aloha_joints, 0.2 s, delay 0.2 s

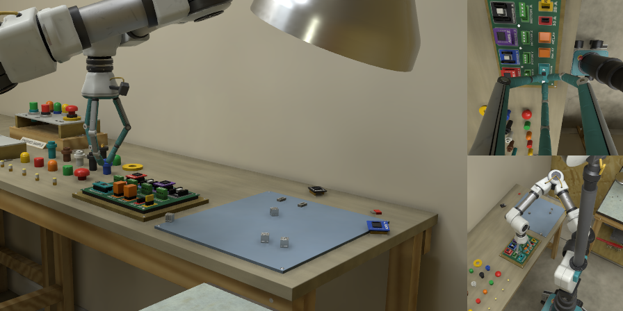R joints 120 39 -111 122 -77 76 107, 388 -66 91, 0 -1 -100, -87 50 0, 12, tips 0 -12 199, 11 6 199, -11 6 200. Torso joints 281. Base. Camera -486 -1199 418, 75 63 -22, 65 -76 2
[2.092, 0.672, -1.945, 2.121, -1.338, 1.320, 1.876, 0.07, 0.000, -0.012, 0.199, 0.011, 0.006, 0.199, -0.011, 0.006, 0.200, 0.281, 0.000, 0.000, 0.000]

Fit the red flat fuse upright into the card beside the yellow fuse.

[2.090, 0.675, -1.947, 2.120, -1.340, 1.319, 1.873, 0.07, 0.000, -0.013, 0.199, 0.011, 0.006, 0.200, -0.011, 0.006, 0.200, 0.281, -0.018, -0.100, 0.117]
